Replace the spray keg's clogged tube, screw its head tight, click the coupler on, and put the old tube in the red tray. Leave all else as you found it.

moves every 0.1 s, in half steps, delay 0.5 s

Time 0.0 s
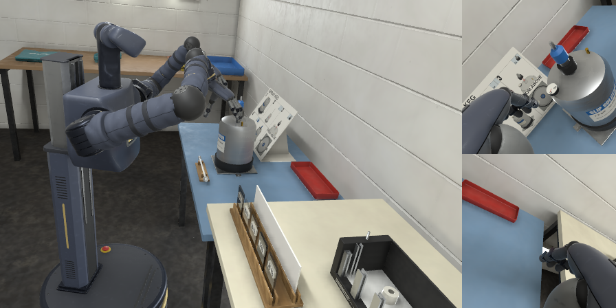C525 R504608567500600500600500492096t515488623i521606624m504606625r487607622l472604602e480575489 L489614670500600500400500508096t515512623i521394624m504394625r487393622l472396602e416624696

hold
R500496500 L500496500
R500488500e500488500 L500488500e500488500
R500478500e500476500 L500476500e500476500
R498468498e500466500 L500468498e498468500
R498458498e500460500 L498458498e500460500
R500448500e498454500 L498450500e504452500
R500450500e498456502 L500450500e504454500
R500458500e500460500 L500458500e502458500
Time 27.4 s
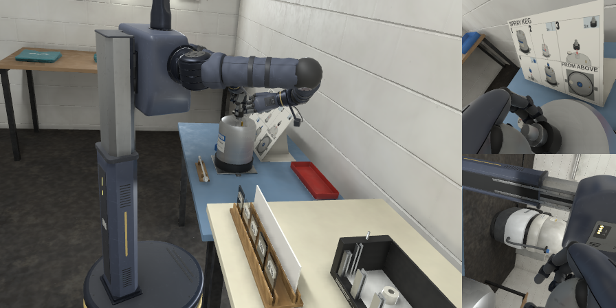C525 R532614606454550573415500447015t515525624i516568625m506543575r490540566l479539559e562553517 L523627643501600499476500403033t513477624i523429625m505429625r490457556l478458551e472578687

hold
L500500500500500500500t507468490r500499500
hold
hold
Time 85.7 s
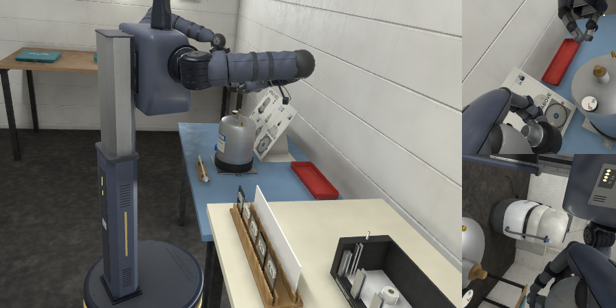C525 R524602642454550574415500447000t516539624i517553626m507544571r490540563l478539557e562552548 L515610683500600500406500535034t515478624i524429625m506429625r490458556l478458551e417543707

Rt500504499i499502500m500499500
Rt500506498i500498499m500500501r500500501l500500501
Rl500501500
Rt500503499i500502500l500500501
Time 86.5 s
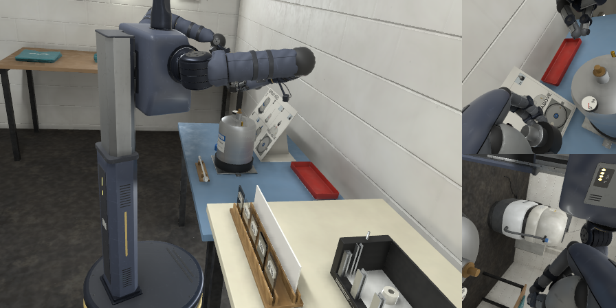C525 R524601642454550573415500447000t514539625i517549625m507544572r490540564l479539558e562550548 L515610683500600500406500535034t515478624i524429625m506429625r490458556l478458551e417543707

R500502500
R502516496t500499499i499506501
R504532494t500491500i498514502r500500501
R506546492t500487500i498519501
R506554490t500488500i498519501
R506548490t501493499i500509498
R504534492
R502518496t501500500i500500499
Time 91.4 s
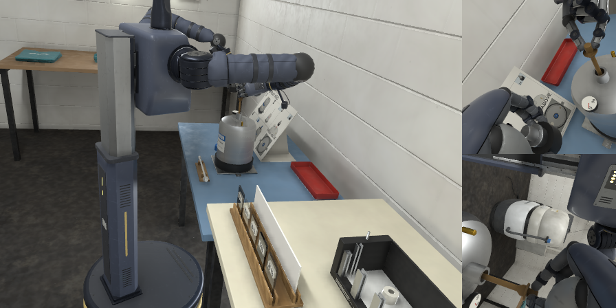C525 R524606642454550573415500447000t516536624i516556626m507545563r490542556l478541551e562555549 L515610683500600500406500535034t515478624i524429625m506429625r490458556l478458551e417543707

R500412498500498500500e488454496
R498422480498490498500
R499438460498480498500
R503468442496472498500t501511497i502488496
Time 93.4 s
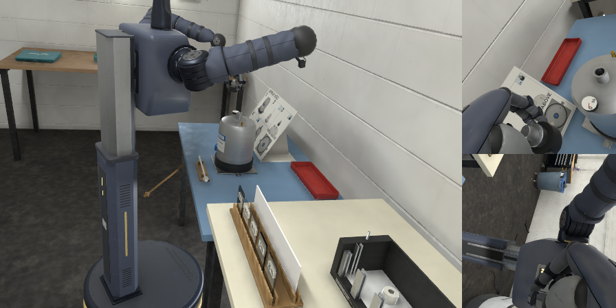C525 R526572605425562523471500404000t515540625i516553626m506544574r490540565l479539560e558534542 L515610683500600500406500535034t515478624i524429625m506429625r490458556l478458551e417543707

Rr500501498l500501498
R496508498500502500500t501503499i501497499m500500499 L502498500500504500500
R488532494500510496500t501496499i500503500m500500502r500500502l500500501 L510498498500512500500
R480558490498520494500t501487499i499513500m500500505r500501503l501498503 L518500496500520500500
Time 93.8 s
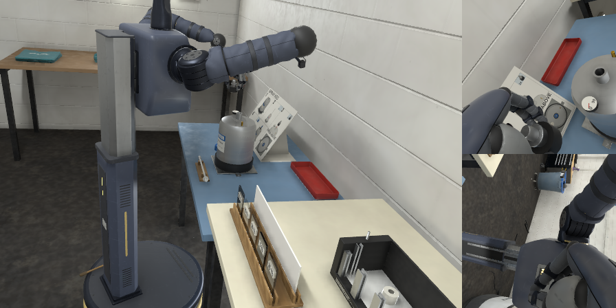C525 R526572605425562523471500404000t514541624i516552626m506544570r490540563l479540557e558534542 L515610683500600500406500535034t515478624i524429625m506429625r490458556l478458551e417543707

R474578486496526492500t500484500i498516500m500500506r500500504 L526500496500526500500
R468590485496530490500r500500502l501499503e507518460 L530500496500530500500
R466594485496530490500r500500502l500500502e505518462 L530498496500534500500
R464594485494530490500r500500502e505522468 L530498498500534500500
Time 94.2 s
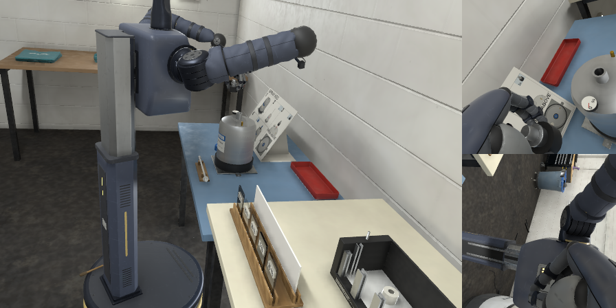C525 R526573605425562523471500404000t514541625i517552626m507544568r490541560l479541554e559534542 L515610683500600500407500536034t515478624i524429625m506429625r490458556l478458551e418543707

R464594487494532490500 L530500498500534500500
R466594487494532492500r500499501 L530500496500534500500
R466594487494532492500t500501500 L530500496500532500500
R464594487492532492500 L532498495500532498500e556506487
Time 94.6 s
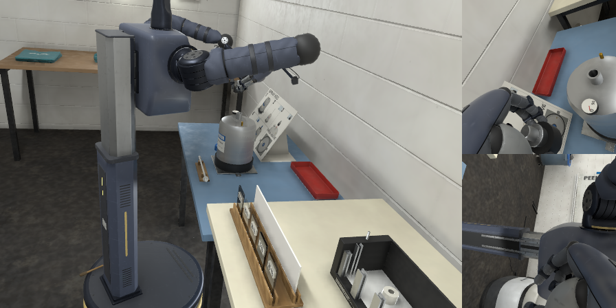C525 R519592602436568536451500413015t515526624i515568626m507544574r490541564l479538558e560538534 L521610682500600500417500555034t515478624i524429625m506429625r490458556l478458551e425546708

R464594487492530492500 L530498496500534498500e556508485
R464594487492530492500e506546496 L528500498500534500500e558512483
R464594487492530492500e506556498 L530500498502534500500
R466594489492532494500e504568496 L532500495502532500500
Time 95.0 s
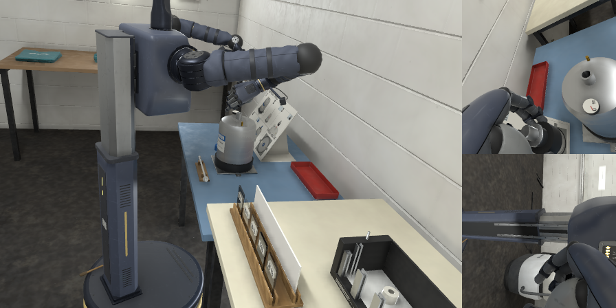C525 R513611600448573545434500425017t515524624i515569626m506544574r490541566l479539559e562544528 L527610681500600500432500573034t515478624i524429625m506429625r490458556l478458551e435550707

R466594489490532494500 L530498496500532500500
R464594487490530496500e498572504 L526500496500530500500
R464594489490530496500e494584498 L520500498500524500500
R470590490492528496500e490578502 L514498498500516500500
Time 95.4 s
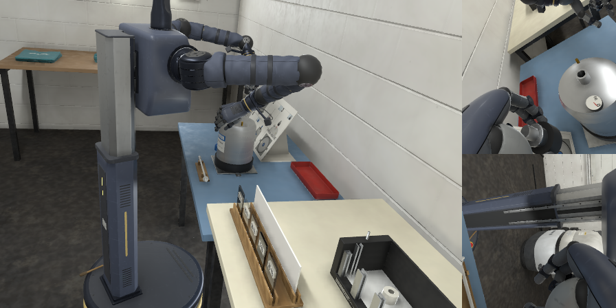C525 R504635598466579551417500445016t515525624i515569626m506544574r490540566l479539559e563553527 L535610680500600500456500590034t515478624i524429625m506429625r490458556l478458551e448553703

R478580492494520496500e486572500 L506498498
R484570496496512498500e486564496
R492560498
R498546498500502500500
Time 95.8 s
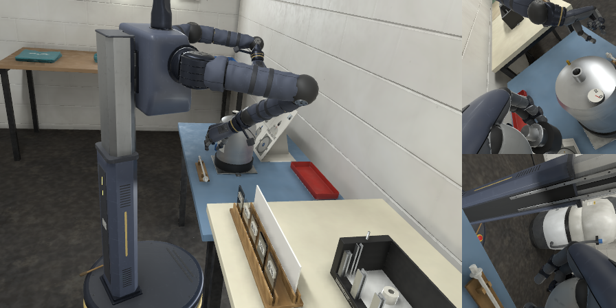C525 R497656595481584551406499466016t515525624i515569626m506544574r490540566l479539559e564567528 L541610679500600500478500598034t515478624i524429625m506429625r490458556l478458551e460555697

R500522500
hold
hold
R500500500
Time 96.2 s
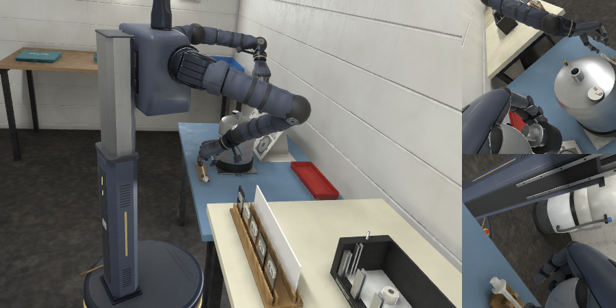C525 R492674594489587549402500479016t515525624i515569626m506544574r490540566l479539559e561584528 L542610679500600500483500599034t515478624i524429625m506429625r490458556l478458551e465556694

hold
R502504496
R502514490
R502524486
R504526486
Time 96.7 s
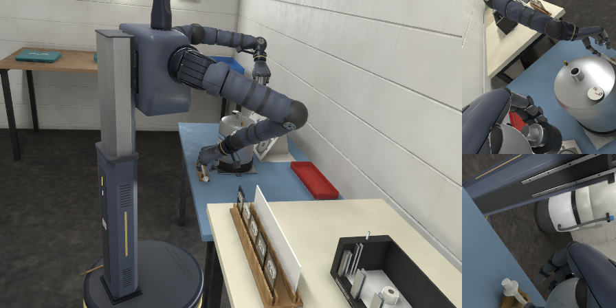C525 R492678594489586549402500479016t515525624i515569626m506544574r490540566l479539559e560588528 L542610679500600500483500599034t515478624i524429625m506429625r490458556l478458551e464556695

R504526486
R502524484500498500500
R502520488
R500510494
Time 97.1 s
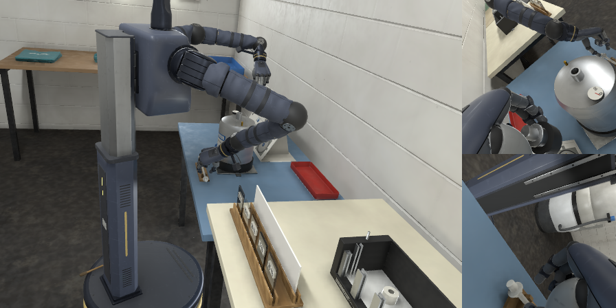C525 R493680593489586549402500479016t515525624i515569626m506544574r490540566l479539559e559589527 L542610679500600500483500598034t515478624i524429625m506429625r490458556l478458551e464556695

hold
hold
R502498500t500505500i500494500
hold
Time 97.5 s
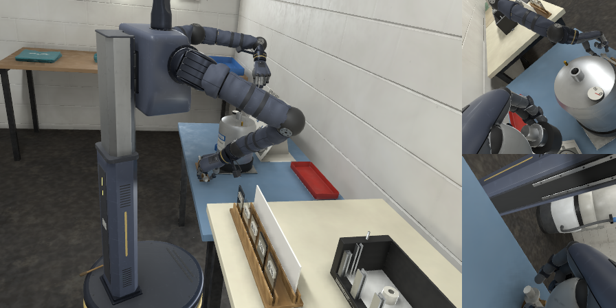C525 R493686590489586549402500479016t515525624i515569626m506544574r490540566l479539559e557593525 L542610679500600500483500598034t515478624i524429625m506429625r490458556l478458551e464556695

Rt500505500i500494500
Rt500504500i501494500
Rt500504500i501494500
Rt500504500i501494500
Rt500504500i501494500
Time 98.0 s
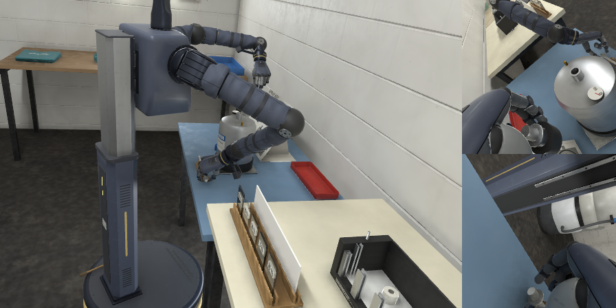C525 R494687589489586549402500479014t515526624i515567626m506544574r490540566l479539559e557594524 L542610679500600500483500598034t515478624i524429625m506429625r490458556l478458551e464556695

Rt500501500i500497499
Rt501506498i501491497m500500499r500500499
Rt501513495i502486494m500500497r500500497l500501498
Rt502518494i503483493l501500497
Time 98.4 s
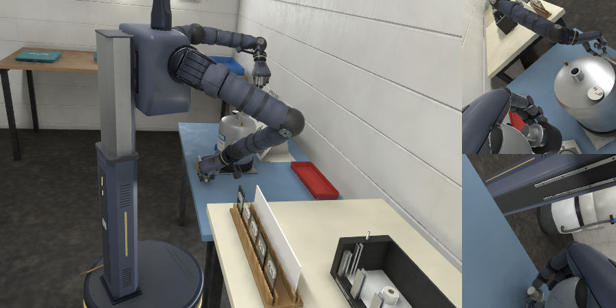C525 R494687589489586549402500479005t515532624i516560626m506544574r490540566l479539559e557594524 L542610679500600500483500598034t515478624i524429625m506429625r490458556l478458551e464556695

Rt502517494m500500497r500500497l501501497
Rm500500497r500500497l501501498
Rm500500497r500500497l500500498
Rm500500497r500500497l500500498
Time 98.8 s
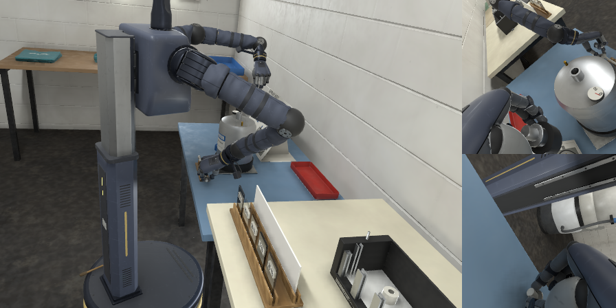C525 R494686589489586549402500479002t515533625i516556626m506544574r490540566l479539559e557594524 L542610679500600500483500598034t515478624i524429625m506429625r490458556l478458551e464556695

Rt501513496i502488495
Rt501504499i501496499m500500501r500500501l500501500
Rt500499500i500501500l500500501
Rt500498500i500502500
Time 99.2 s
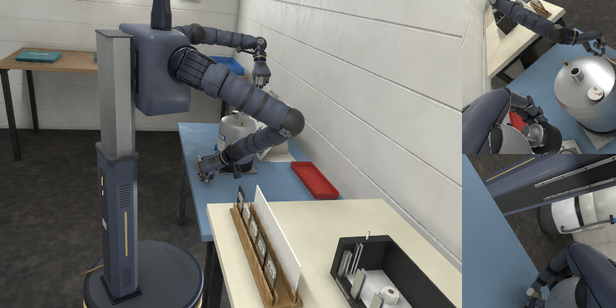C525 R494686589489586549402500479000t515535624i516555626m506544570r490540562l479540556e557594524 L542610679500600500483500598034t515478624i524429625m506429625r490458556l478458551e464556695

Rt500497500i500503500l501500501
Rt500496500i499504500
Rt500494500i499507500m500500502r500500502l500500502
Rt500498500
Rm500500502r500500502
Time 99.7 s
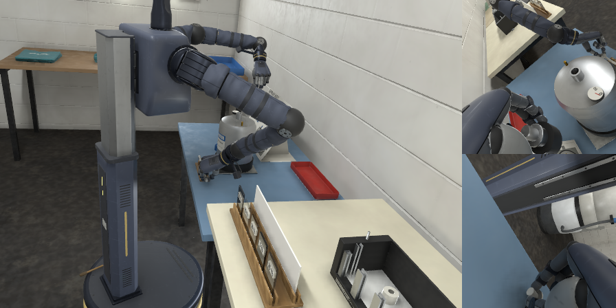C525 R494687589489586549402500479002t515534624i516556626m507544569r490540561l479540554e557594524 L542610679500600500483500598034t515478624i524429625m506429625r490458556l478458551e464556695

Rm500500502r500500502l500500502
Rr500500502
Rm500500502r500500502
Rl500500501
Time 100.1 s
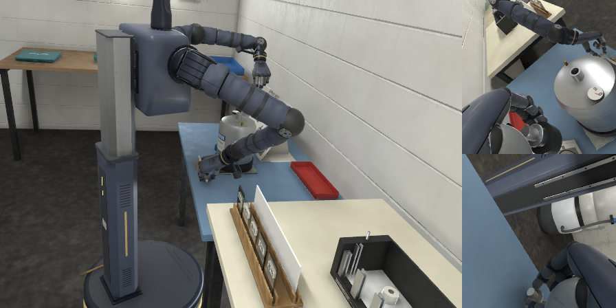C525 R494687589489586549402500479009t515529624i515561626m507544570r490540562l479540556e557594524 L542610679500600500483500598034t515478624i524429625m506429625r490458556l478458551e464556695

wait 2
R500502500t500505500i501493500l501499501
hold
R500502500i501493499
Rt500504500i501493500
Rt500502500i500496500
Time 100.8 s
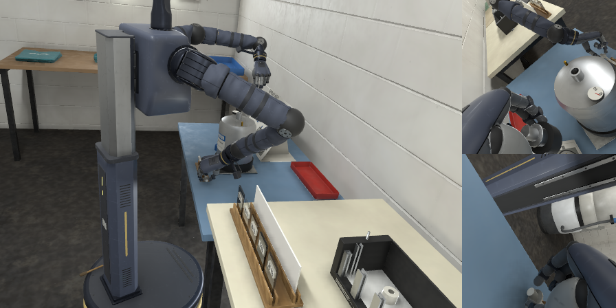C525 R494687589489586549402500479011t515529624i515565626m507544574r490540566l478540559e557594524 L542610679500600500483500598034t515478624i524429625m506429625r490458556l478458551e464556695

Rt501505498i501494497l500500499
Rt502512496i502489495m500500497r500500497l500500497
Rt502517494i503485493
Rt502518494i503483493m500500497r500500497l501500497
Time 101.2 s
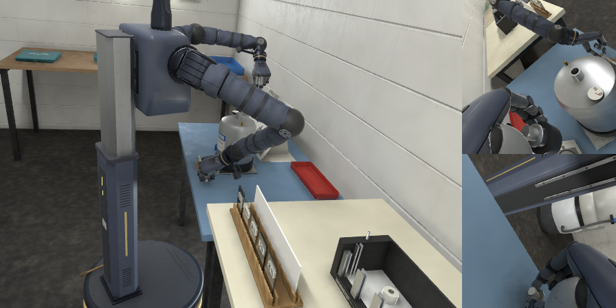C525 R494687589489586549402500479003t515533624i516558626m507544574r490540566l479539560e557594524 L542610679500600500483500598034t515478624i524429625m506429625r490458556l478458551e464556695

Rt502518493i503482492m500500497r500500497l501501497
Rt502518493m500500497r500500497
Ri500481491m500500497r500500497l500500498
Rm500500497r500500497l500500498
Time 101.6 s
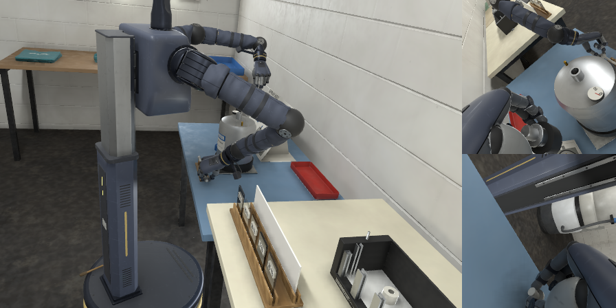C525 R494687589489586549402500479001t515534624i517556625m507544572r490540564l479539558e557594524 L542610679500600500483500598034t515478624i524429625m506429625r490458556l478458551e464556695

Rt505516494i496481491m500500497l500500498
hold
Rt507515495i497482492m500500497r499501499l500501499
Rt508513496i497485493l500501499
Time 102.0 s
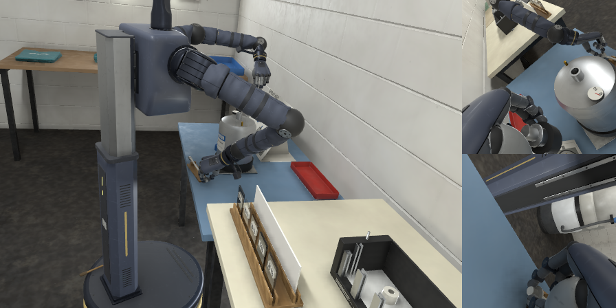C525 R494687589489586549402500479000t515536623i523555626m507544568r490540560l479540555e557594524 L542610679500600500483500598034t515478624i524429625m506429625r490458556l478458551e464556695

Rt507511497i495486494m500501498r500501499
R500500498500504500500t507510497i494487494r500501499l500501499
R500500500500508500500i498490496
R498500500500512500500t506511496i501492497r500501499
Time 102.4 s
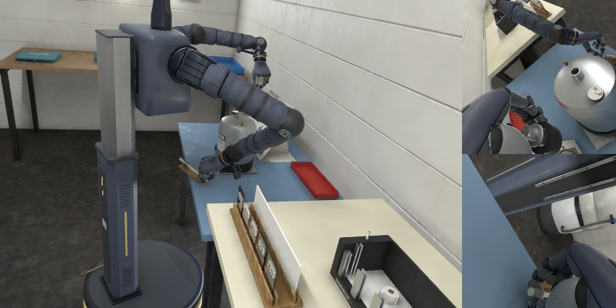C525 R494687589489586549402500479000t513536623i522555625m507544565r491540558l479540552e557594524 L542610679500600500483500598034t515478624i524429625m506429625r490458556l478458551e464556695

R498500500500514500500t501511497i501493498r500502499
R498500498500514500500t500510497
R500500500500514500500i501492497e500498492
R500500500500514500500e498502490
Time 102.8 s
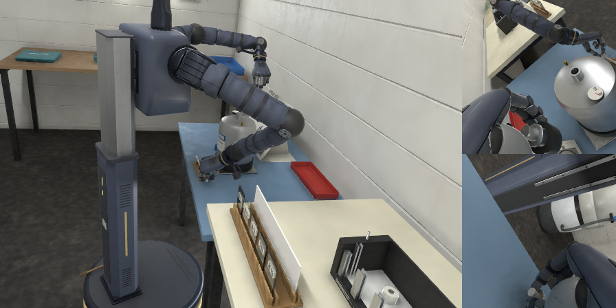C525 R494687589490586549402500480001t515534624i517555625m507545563r490541557l478541551e557594524 L542610679500600500483500598034t515478624i524429625m506429625r490458556l478458551e464556695

R498500500500512500500e498502490
R498500498500510500500e496504490
R498498500500510500500t502509497e496504488
R498498500500508500500e496506488
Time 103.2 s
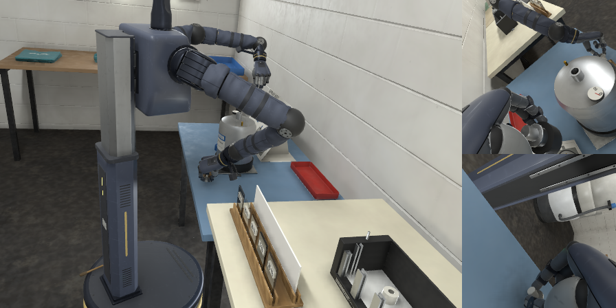C525 R494687589495586550400500491002t518534624i516556625m507545563r490543556l478542551e557593523 L542610679500600500483500598034t515478624i524429625m506429625r490458556l478458551e464556695

R500500500500506500500e496506488
Re496504492
hold
hold
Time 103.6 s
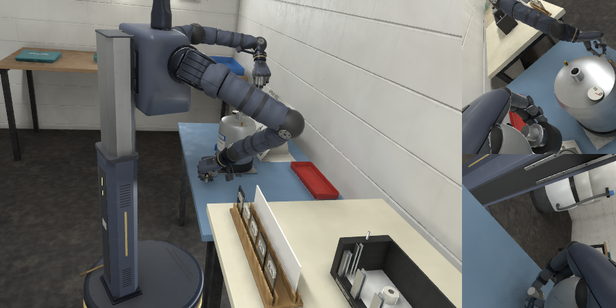C525 R494687589499587550400500498002t517534624i516556625m507545563r490543556l478542551e556594521 L542610679500600500483500598034t515478624i524429625m506429625r490458556l478458551e464556695

hold
R500500500500496500500t502512497i502491497
R500500500500492500500t502514496i502489496e496506496
R502500500500488498500e496508494
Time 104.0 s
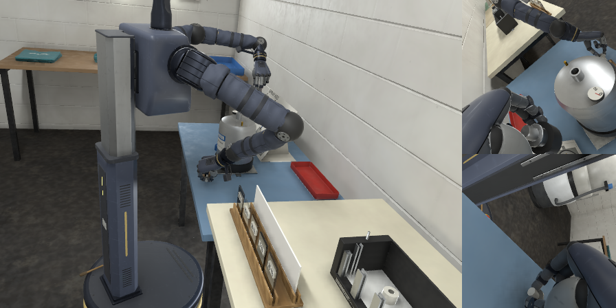C525 R494687589501587550400500503002t517534624i516556625m507545563r490543556l478542551e556595518 L542610679500600500483500598034t515478624i524429625m506429625r490458556l478458551e464556695

R502500498500484500500t502514495i502487495
R502500500500482500500
R500500500500482500500
R500500502500484500500
R500500500500488500500
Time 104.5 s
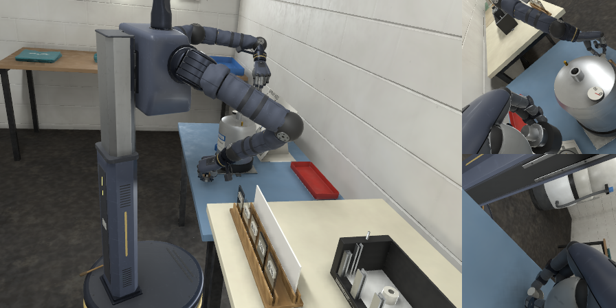C525 R494687589500587550400500501002t516534624i517556625m507545563r490543556l478542551e555595518 L542610679500600500483500598034t515478624i524429625m506429625r490458556l478458551e464556695

R500500500500492500500t500514495
hold
hold
hold
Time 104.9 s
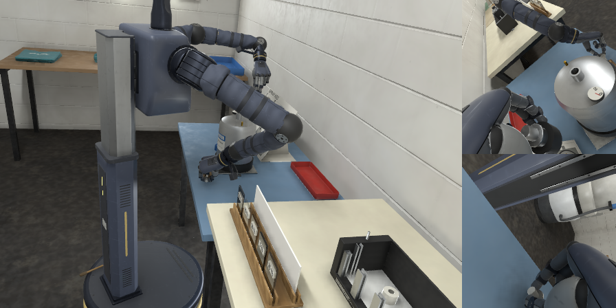C525 R494687589493587550401500487001t518535624i517556625m507545563r490543556l478542551e555596519 L542610679500600500483500598034t515478624i524429625m506429625r490458556l478458551e464556695

R500494500496500498500t499513495
R500486502490500498500
R498482504488500498500
R498480504488500498500
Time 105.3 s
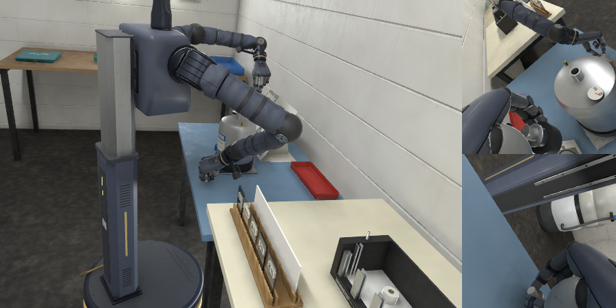C525 R494687589490586549402500480001t518535624i517556625m507545563r490543556l478542551e555597520 L542610679500600500483500598034t515478624i524429625m506429625r490458556l478458551e464556695

R498470508484500496500
R496460512476498494500
R494452518472500494500
R494448522470500494500
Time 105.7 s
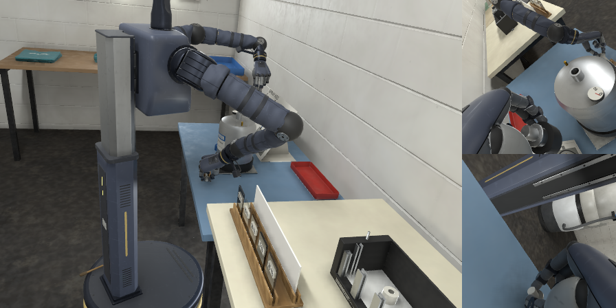C525 R494686589491588546402500481001t517534624i517556625m507545563r490543556l478542551e556595522 L542610679500600500483500598034t515478624i524429625m506429625r490458556l478458551e464556695

R494446524468500493500
R494444528468500493500
R493442532466500493500
R493442536466500493500
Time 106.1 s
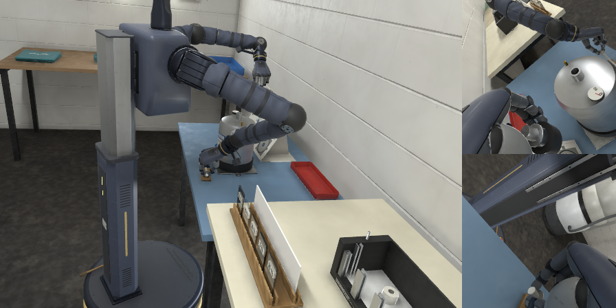C525 R494680590493593537402500481001t517534624i517556625m507545563r490543556l478542551e559590530 L542610679500600500483500598034t515478624i524429625m506429625r490458556l478458551e464556695

R491446542466500495500
R489448544466500495500
R489450546468500493500
R489454550468500493500 Lt502477494i497513497
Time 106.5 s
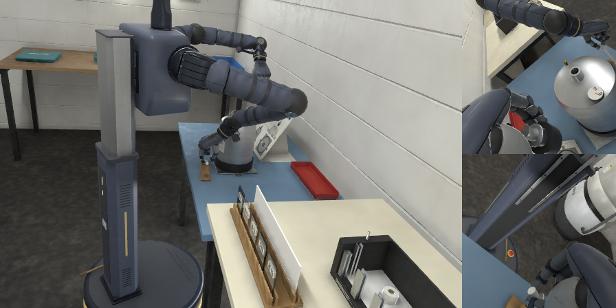C525 R493669594497599514402500480001t516534624i517556625m507545563r490543556l478542551e561582545 L542610679500600500483500598034t515478624i524429625m506429625r490458556l478458551e464556695

R489458554466500493500
R489458556466500493500
R487454556468500493500
R487446552472500492500e451510559
